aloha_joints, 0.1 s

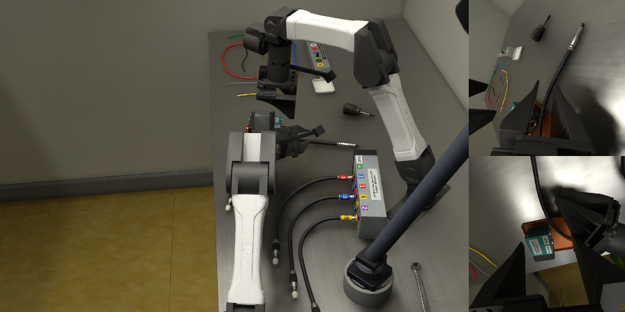R joints 8 30 64 82 90 -29, 437 -265 132, 7 2 -100, -61 79 -3, 75. L joints 50 50 82 -15 65 103, 379 -260 65, 19 -89 -42, -49 29 -82, 25. Camera -371 681 969, 58 -52 -63, -70 -71 -6
[0.881, 0.873, 1.435, -0.253, 1.143, 1.791, 0.33, 0.148, 0.516, 1.119, 1.435, 1.566, -0.512, 1.00]

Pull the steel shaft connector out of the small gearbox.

done
